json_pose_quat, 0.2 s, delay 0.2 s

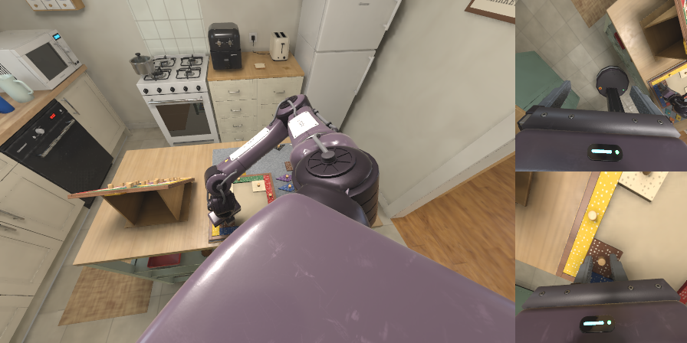R 353 -225 42, 16 -6 -98, -34 -94 0, 32. L 510 223 452, 0 0 -100, 0 -100 0, 110. Base. Head -57 52. Camera 97 -64 719, 33 -51 -79, -84 -54 0
{"right": {"position": [0.353, -0.225, 0.042], "rotation": [0.015, 0.981, -0.171, 0.086], "gripper": 0.032}, "left": {"position": [0.510, 0.223, 0.452], "rotation": [0.000, 1.000, 0.000, -0.001], "gripper": 0.110}, "base": [0.000, 0.000, 0.000], "head": [-0.995, 0.913]}

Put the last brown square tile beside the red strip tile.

{"right": {"position": [0.352, -0.226, 0.048], "rotation": [0.014, 0.981, -0.175, 0.084]}}
